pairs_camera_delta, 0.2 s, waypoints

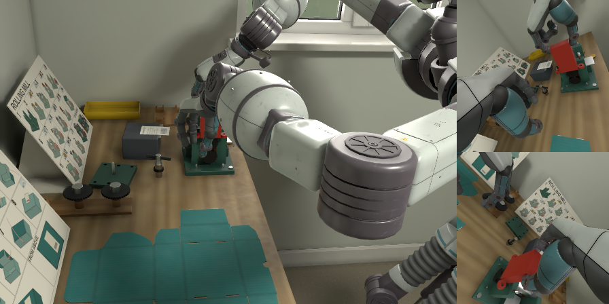R -47 -140 1389, -9 73 68, -99 2 -15, 34, tips 22 21 153, 22 94 155, 8 56 78. L -80 -20 1222, -13 82 56, 61 51 -61, 36, tips 21 -30 154, 33 -86 154, 9 -86 155. Base. Camera 758, 5 -88 -47

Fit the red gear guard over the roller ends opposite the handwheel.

R: position x=-1 y=+39 z=+20 rotation rx=-0.4 ry=+0.5 rz=+0.1 grip=-15 thumb thumb_x=+3 thumb_y=+34 thumb_z=-8 index index_x=+5 index_y=-34 index_z=-9 middle middle_x=+0 middle_y=+0 middle_z=+0 | L: position x=+0 y=-1 z=+0 rotation rx=-0.1 ry=+0.9 rz=+0.2 grip=+1 thumb thumb_x=-1 thumb_y=+0 thumb_z=-1 middle middle_x=+0 middle_y=+0 middle_z=+0 | base forward=+0 left=+0 turn_left=+0.0
